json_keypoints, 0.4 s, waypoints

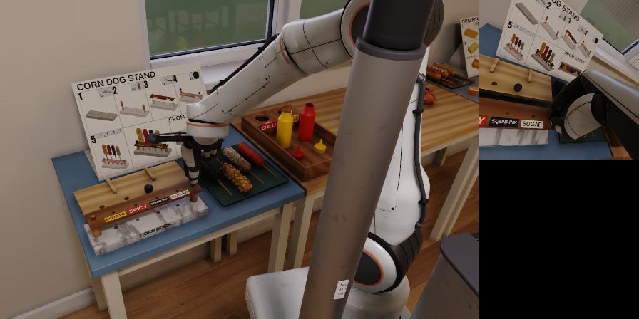R 521 249 114, 5 2 -100, 100 -7 5, 11, tips 21 51 175, 34 85 178, 8 82 177, -14 60 81, -31 59 73. Base. Camera -327 346 749, 80 -21 -56, -23 -97 4
{"arm": {"points": [514.2, 247.0, 234.0, 505.1, 250.2, 113.4, 536.3, 248.0, 115.1], "thumb": [21.0, 51.1, 175.3], "index": [34.1, 85.1, 177.7], "middle": [7.5, 82.3, 176.9], "ring": [-14.0, 60.3, 80.7], "little": [-30.9, 59.2, 73.1]}, "base": [0.0, 0.0, 0.000]}

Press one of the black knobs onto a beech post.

{"arm": {"points": [514.0, 247.0, 223.6, 510.3, 249.6, 103.3, 530.4, 248.2, 104.3], "thumb": [26.0, 90.1, 157.3], "index": [30.1, 63.6, 169.5], "middle": [7.5, 63.3, 168.0], "ring": [-15.0, 61.4, 79.5], "little": [-30.9, 59.2, 72.0]}, "base": [0.0, -0.2, 0.000]}
